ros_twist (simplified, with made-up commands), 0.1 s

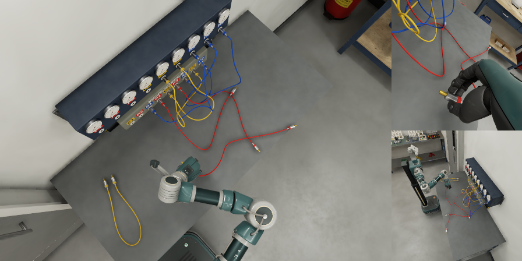R 426 -440 191, 10 1 -99, -1 -100 -1, 10, tips 13 31 124, 24 56 125, 6 57 125, -10 43 56, -22 42 51. Base. Camera 321 -393 1322, 16 -15 -97, -69 -72 0

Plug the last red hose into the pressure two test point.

twist: {linear: {x: 0.065, y: -0.002, z: 0.001}, angular: {x: -0.12, y: 0.00, z: 0.00}}
gripper: {position: 0.000}
thumb: {thumb_x: 0.000, thumb_y: 0.000, thumb_z: 0.000}
index: {index_x: 0.000, index_y: 0.000, index_z: 0.000}
middle: {middle_x: 0.000, middle_y: 0.000, middle_z: 0.000}
ring: {ring_x: 0.000, ring_y: 0.000, ring_z: 0.000}
little: {little_x: 0.000, little_y: 0.000, little_z: 0.000}
cmd_vel: {linear: {x: -0.001, y: 0.004}, angular: {z: 0.00}}
